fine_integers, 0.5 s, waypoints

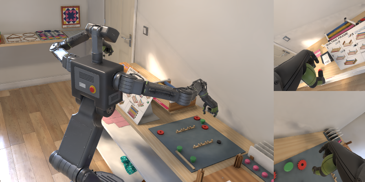R 529 -548 935, -1 0 -100, 13 -99 0, 34, tips 15 13 125, 15 82 125, 6 43 75, -10 40 66, -21 39 59. L 400 267 1168, 0 -1 -100, -96 27 0, 16, tips 17 -26 107, 17 -69 108, 6 -44 74, -10 -40 66, -22 -39 60. Base. Camera -1070 -1050 1857, 74 51 -44, 59 -80 6
52926,-54827,93465,31341,2068,-122,3441,1507,1311,12451,1503,8168,12506,607,4336,7452,-961,3994,6578,-2106,3914,5941,39960,26741,116801,18948,-24980,86,1558,1676,-2578,10660,1695,-6888,10806,644,-4384,7380,-994,-4035,6598,-2160,-3910,5988,0,0,0

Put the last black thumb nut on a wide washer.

46460,-64204,87672,31418,1543,-101,2565,1504,1864,12411,1508,7305,12536,608,4337,7482,-1061,3994,6578,-2106,3914,6041,39965,26723,116800,18946,-24979,80,1564,1666,-2577,10660,1703,-6858,10821,645,-4386,7392,-1000,-3970,6574,-2060,-3905,5940,0,-8,-1
